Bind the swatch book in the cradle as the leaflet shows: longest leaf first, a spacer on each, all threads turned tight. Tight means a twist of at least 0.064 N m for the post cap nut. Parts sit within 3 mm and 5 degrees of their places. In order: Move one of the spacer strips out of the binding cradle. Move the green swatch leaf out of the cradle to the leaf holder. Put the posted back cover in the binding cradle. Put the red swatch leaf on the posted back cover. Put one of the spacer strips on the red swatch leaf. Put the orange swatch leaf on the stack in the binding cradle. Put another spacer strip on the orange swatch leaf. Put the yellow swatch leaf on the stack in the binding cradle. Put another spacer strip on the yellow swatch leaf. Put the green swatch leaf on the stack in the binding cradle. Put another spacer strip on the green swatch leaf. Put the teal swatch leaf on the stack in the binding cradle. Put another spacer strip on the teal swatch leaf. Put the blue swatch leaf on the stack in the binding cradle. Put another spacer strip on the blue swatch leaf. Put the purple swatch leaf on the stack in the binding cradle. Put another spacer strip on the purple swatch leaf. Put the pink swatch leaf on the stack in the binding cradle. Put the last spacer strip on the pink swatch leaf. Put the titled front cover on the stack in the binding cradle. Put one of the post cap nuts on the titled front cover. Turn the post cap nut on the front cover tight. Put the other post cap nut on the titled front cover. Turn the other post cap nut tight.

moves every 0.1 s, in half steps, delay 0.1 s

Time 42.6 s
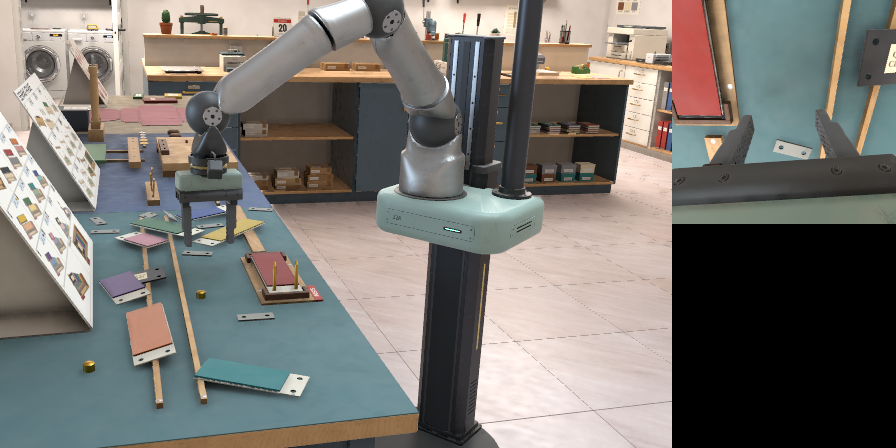C516 R447608581500600500409500458065e519504613

R480510542501416499500
R480510542501416499500e474492530
R480508539500418500500
R483508536500424500500
R487506529500442500500
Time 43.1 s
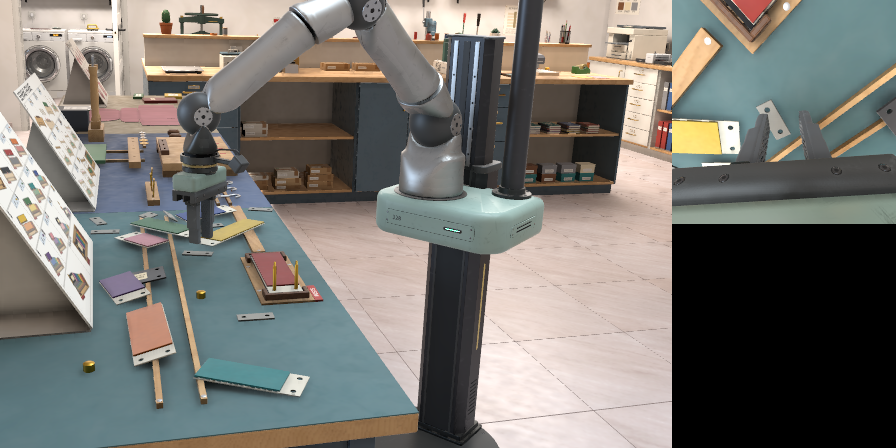C516 R442610592500600500467500405031e511501623

R492504517500462500500
R496502507500482500500
R499502501500494500500
R499500501
hold
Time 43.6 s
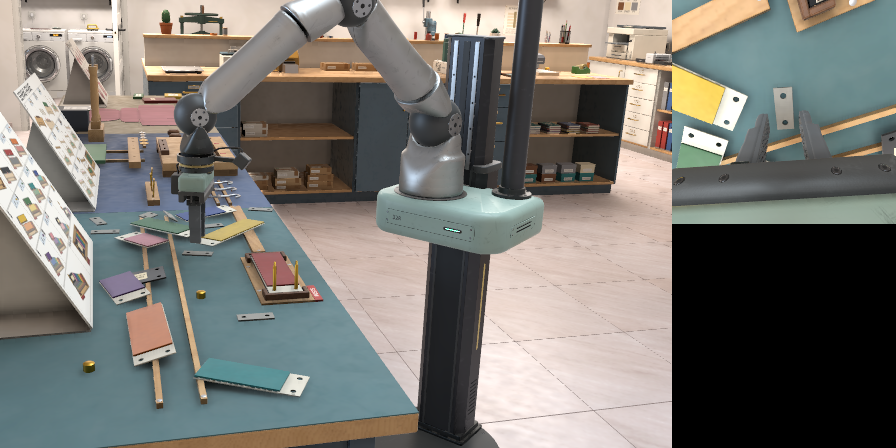C516 R440611597500600500499500400031e507500627

hold
hold
R500516500500502500500
R500532500500504500500
R501536499
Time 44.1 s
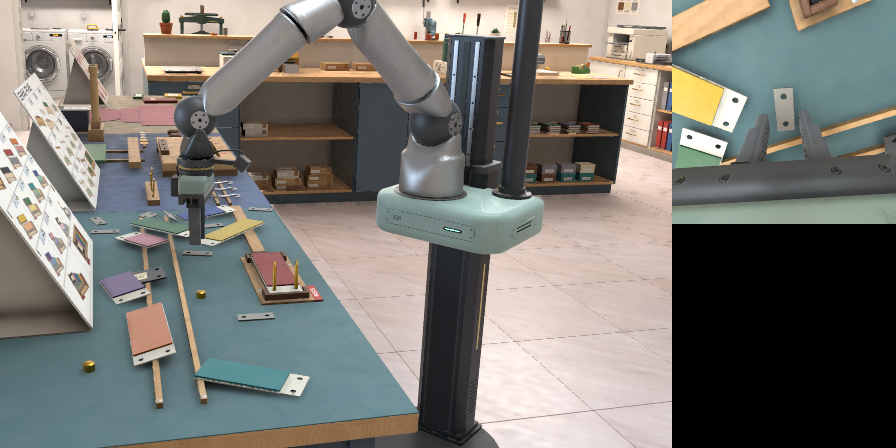C516 R440613597500600500498500400031e507501626

R500530500
R500518500
hold
hold
R501500499500500500486
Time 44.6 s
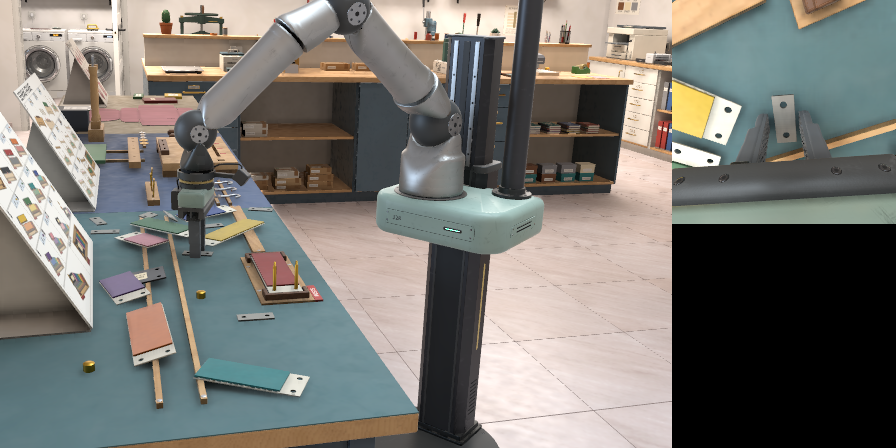C516 R440619597500600500497500400031e505504625

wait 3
R500500500500500500495
hold
hold
R501484499
R508466488
R532456464500494500500
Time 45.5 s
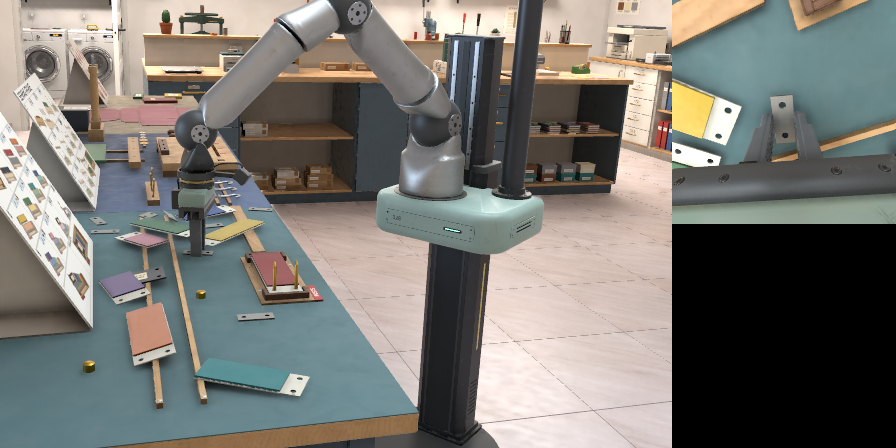C516 R440617597500600500497500400021e506503625

R554458438500490500500
R570466420501488499500
R575476412501486499500
R578482409500484500500
R580482407500484500500
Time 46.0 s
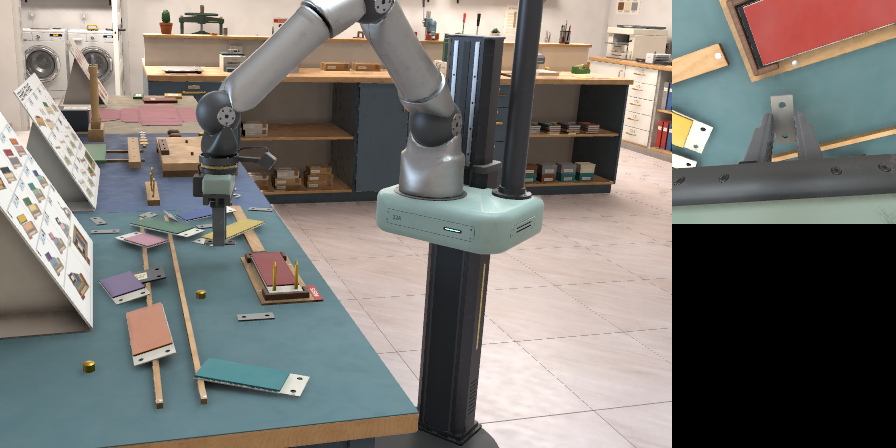C516 R454607579500600500507500400021e517498621

R578482409500486500500
R577482410500486500500
R576482415499486499500
R571484419499488499500
R554490438500490500500
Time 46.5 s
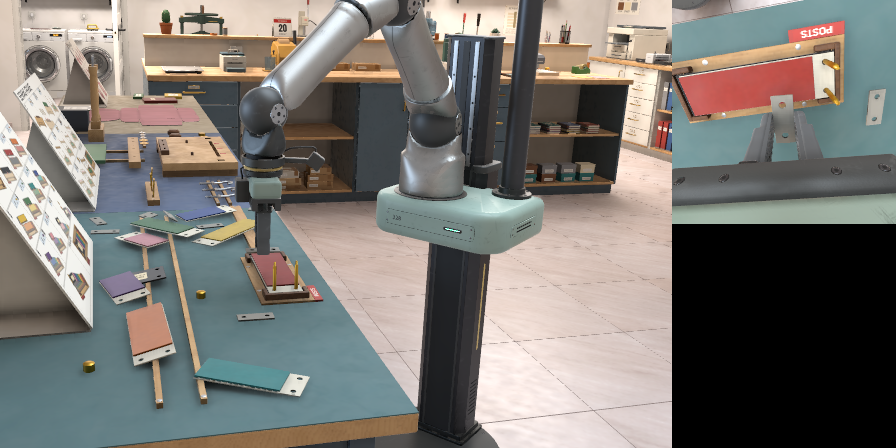C516 R476602554500600500521500402021e528499613

R534496461500494500500
R514498483
R504500496
R500500500500498500500
hold
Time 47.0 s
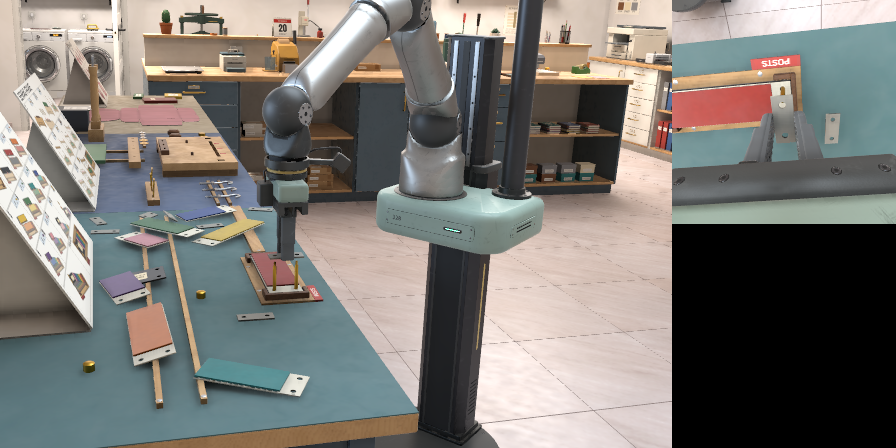C516 R484601545500600500525500403021e531501610

hold
R500508500
R500518500
R500524500
R500528500
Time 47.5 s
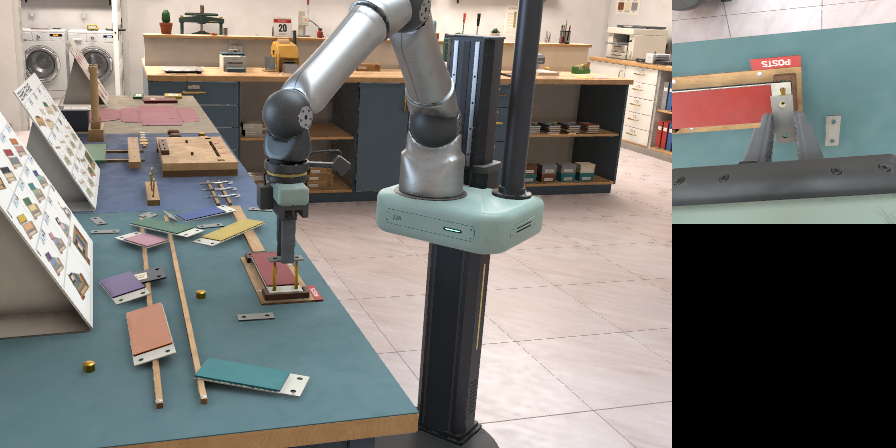C516 R484603545500600500526500403021e531502609

R500534500
R500540500
R500536500
R500528500
R500514500
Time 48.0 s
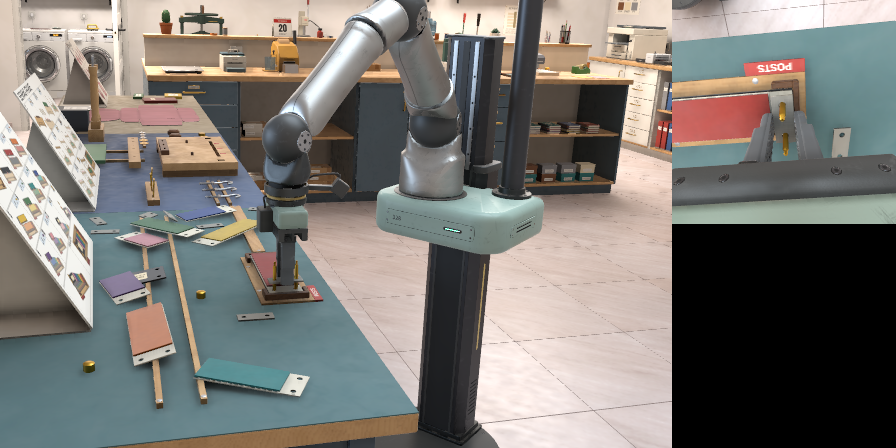C516 R484612545500600500526500403021e530506606

R500504500500500500510
hold
R500500500
hold
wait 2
R500478500500500500534
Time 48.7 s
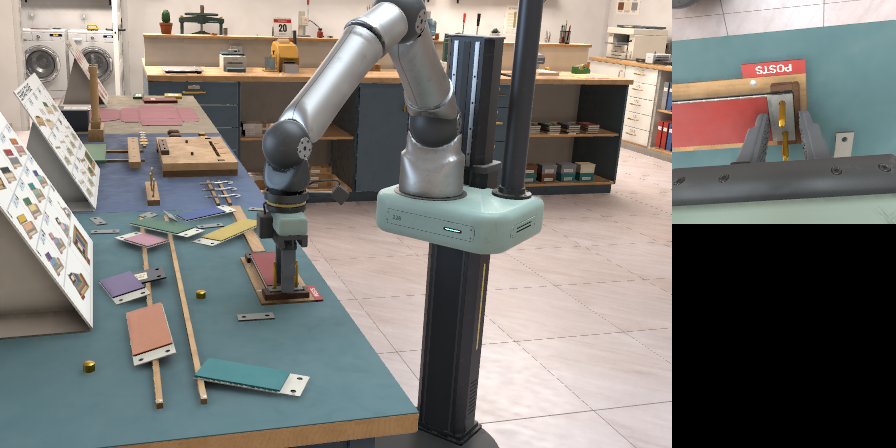C516 R484614545500600500526500403031e529506606

R494456497496506499500
R468446484484528493500
R440454468473552485500
R421478458467568474500
R414498454464574468500
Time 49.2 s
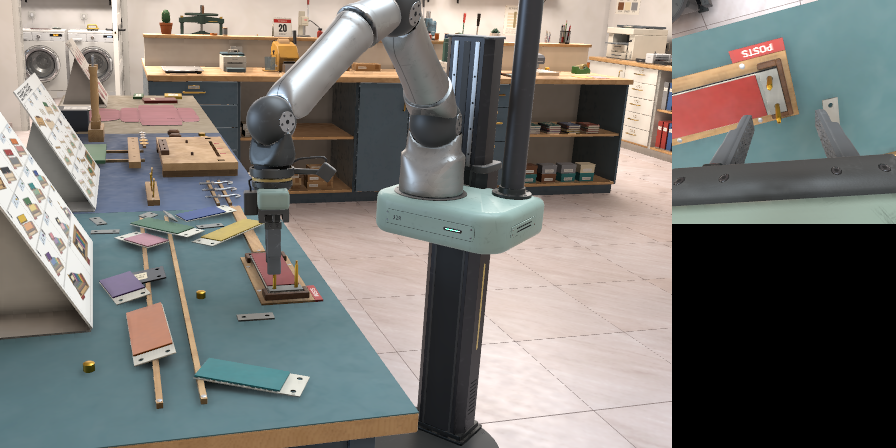C516 R477604541504599488505488401065e525504610

R410510453465576461500
R408510454466574454500
R407510453469570448500
R407508453470568444500
R411508454473562438500
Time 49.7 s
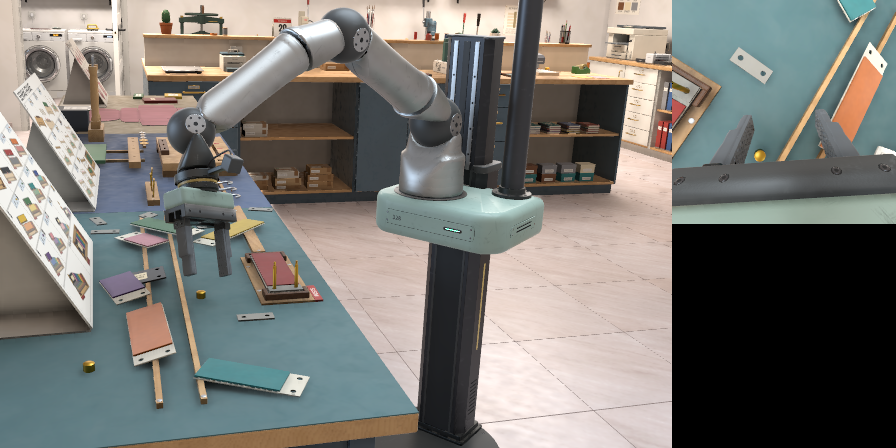C516 R453605529519585451434474430065e503519614

R415506458476554438500
R434506468480540451500
R457504479488526466500
R480502489494512483500
R493502496497504494500
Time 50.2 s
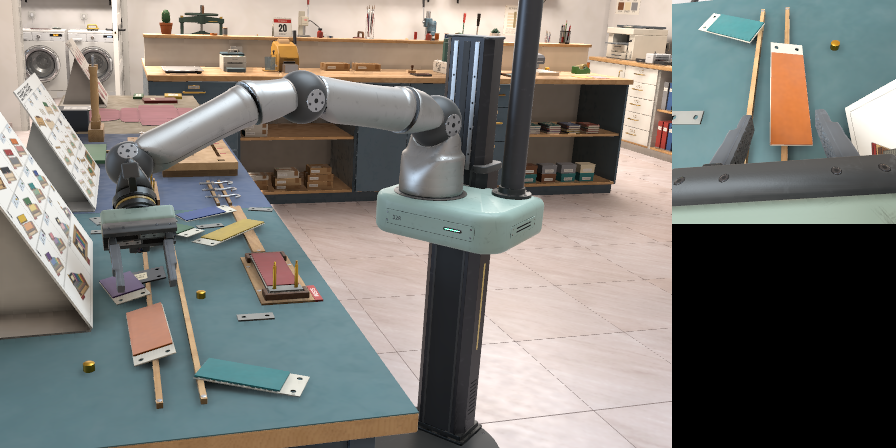C516 R433606519528562426405505469065e486548617

hold
hold
hold
hold
R501514501
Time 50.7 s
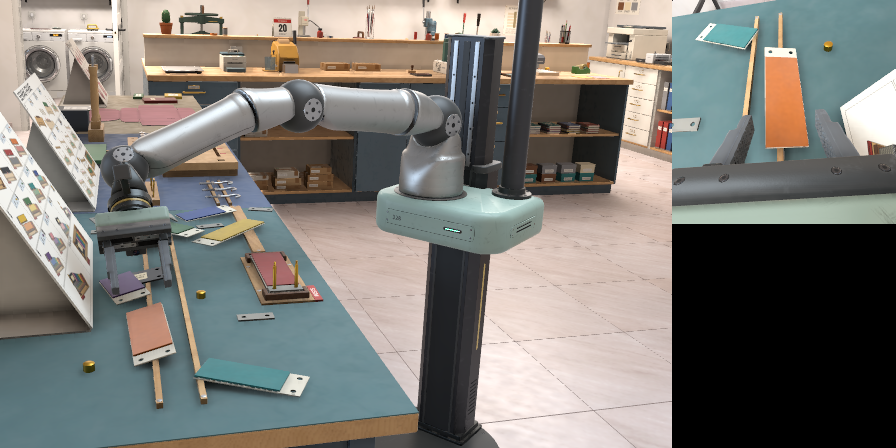C516 R432606519528560425405507470065e485550617

R502526504
R500534506
R500536506
R500534503500498500500
R499524501
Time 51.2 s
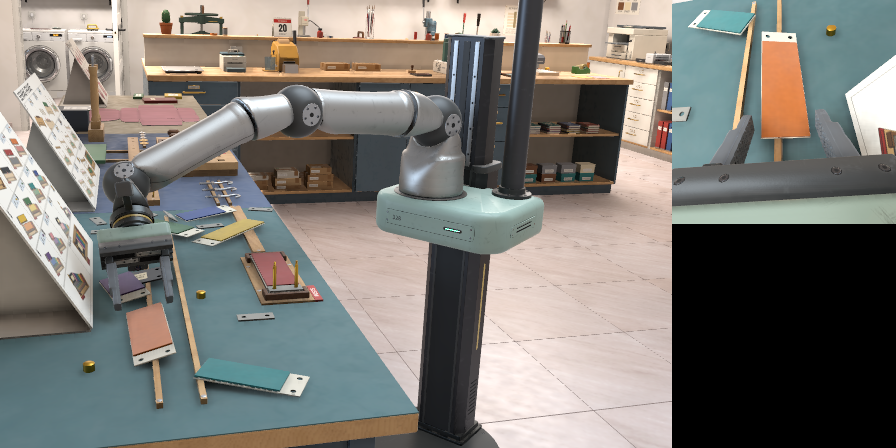C516 R433613520528560425405507470065e485552618

R500514500
hold
R500502500
hold
R500502500500500500483
hold
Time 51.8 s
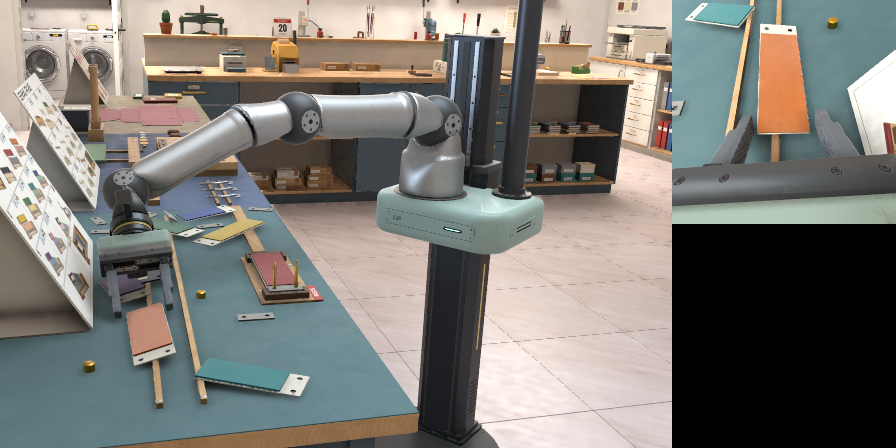C516 R432616520528560425405507469065e484556618

hold
hold
R500500500500500500492
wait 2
R501486499501502501500
R503472497500504506500
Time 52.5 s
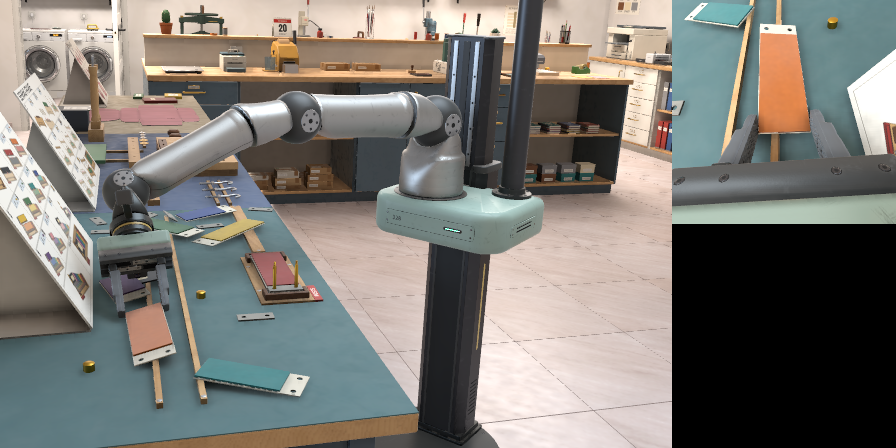C516 R432616520528560425405507470054e484555618

R507462493496512516500
R510466490494518527500e534382502
R514472491495518528500
R510482495496516521500
R506490497499510513500
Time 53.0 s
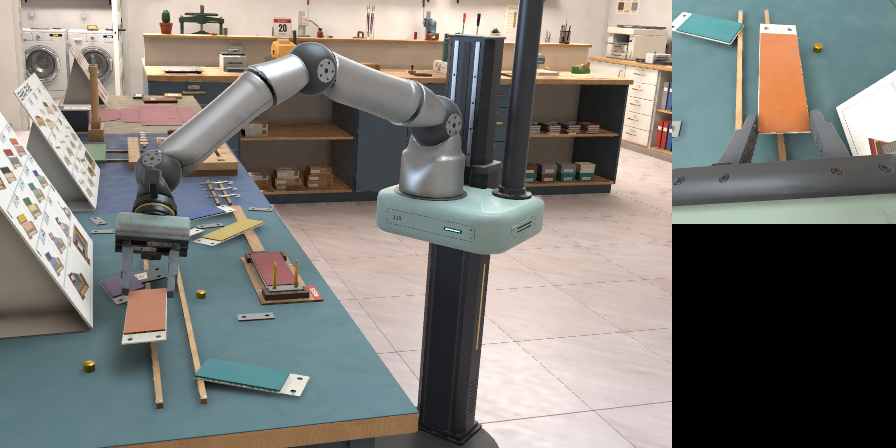C516 R435607518507560421402487482054e490532618

hold
R501500499
hold
hold
R500498497503506500500
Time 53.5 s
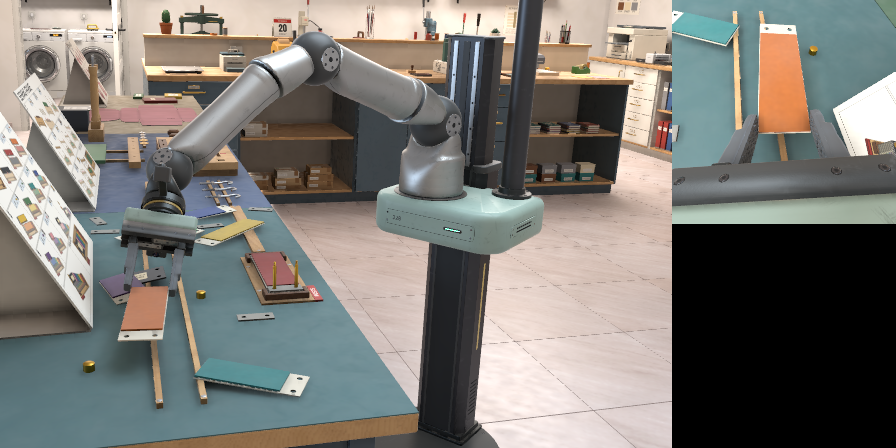C516 R435607518502561420402484485054e492527619

R500494494506514500500
R502490486511522500500
R502488480517530500500
R502486474517534500500
R501484470517536500500
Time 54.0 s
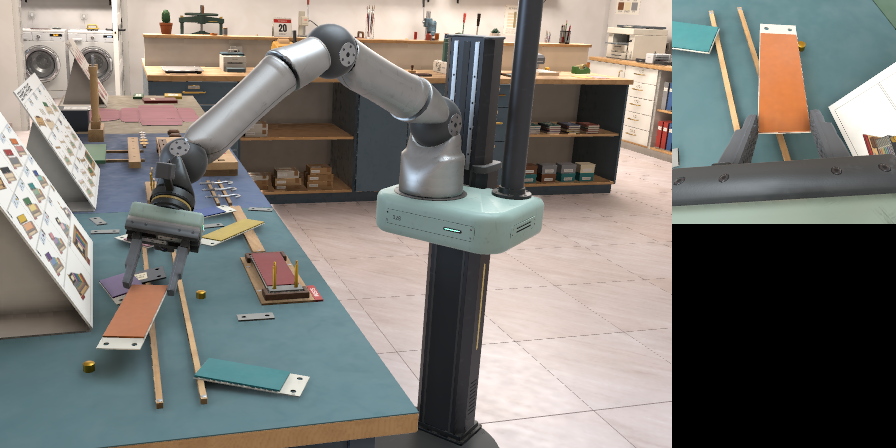C516 R436605514488568428401485503054e499524614

R498484468518534498500
R499484463518534498500
R499490469520526497500
R501496476518516495500
R498504487517510494500
